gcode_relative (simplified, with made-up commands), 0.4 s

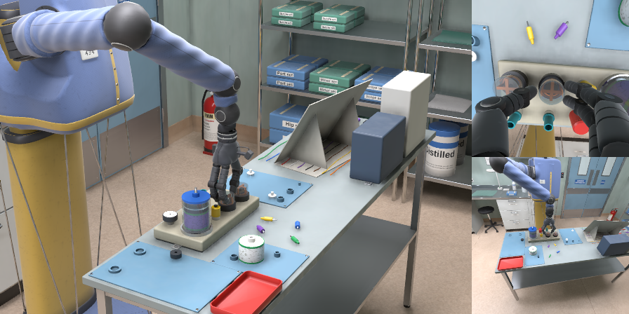R 675 -50 56, -1 0 -100, 2 -100 0, 49, tips 0 -36 177, 15 35 178, -15 35 178. Base. Camera 1766 -1875 1052, -46 80 -38, 87 50 0

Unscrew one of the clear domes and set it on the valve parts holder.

G91 G1 X0.7 Y-0.8 Z-0.5 A-0.2 B0.0 C-43.0 S50.0
